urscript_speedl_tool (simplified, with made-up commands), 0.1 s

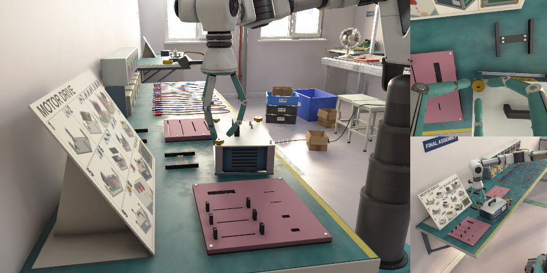R 31 244 759, 0 100 0, 46 0 89, 35, tips 0 -24 200, 21 12 199, -21 12 199. Base. Camera 361, 0 32 95, 100 1 0

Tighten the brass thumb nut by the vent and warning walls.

speedl(in_tool([0.002, 0.000, 0.045, 0.00, 0.00, 0.00]), a=5)
rq_move(204)
set_thumb([0.000, 0.000, 0.000])
set_index([0.000, 0.000, 0.000])
set_middle([0.000, 0.000, 0.000])
set_base([0.000, 0.000, 0.00])
